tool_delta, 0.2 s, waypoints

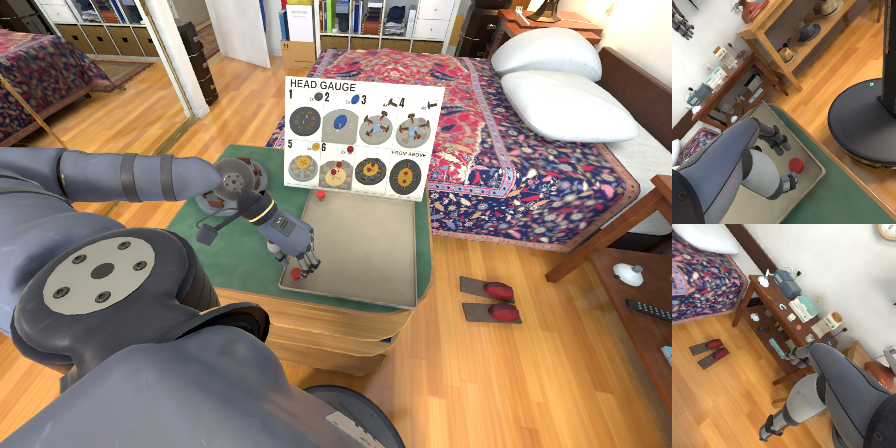R 476 259 163, 0 100 0, 97 0 23, 96, tips 15 -12 123, 21 106 124, 4 106 125, -13 107 122, -28 104 102. L -90 493 291, 0 100 0, -91 0 41, 33, tips 15 -23 124, 24 -71 126, 6 -71 125, -10 -40 66, -21 -39 60. Base. Camera 553, 0 77 64, 100 0 0

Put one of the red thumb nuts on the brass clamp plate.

L500500510500500500499t500500500m500500500r500500500l500500500 B500500500
